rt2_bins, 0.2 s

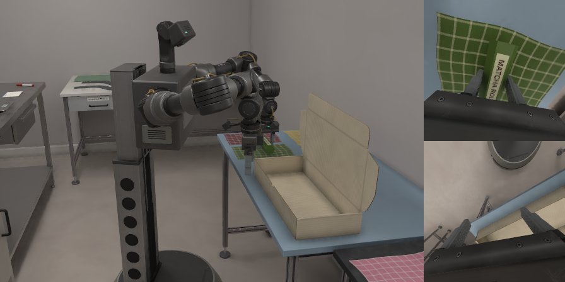R 408 -303 204, 0 0 -100, 0 100 0, 110. L 447 363 33, 0 0 -100, -95 -32 0, 48. Base. Camera 491 -1653 776, -15 93 -34, 99 15 -1

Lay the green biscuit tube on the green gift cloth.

0 128 128 128 128 128 128 0 128 128 124 128 128 128 152 128 128 128
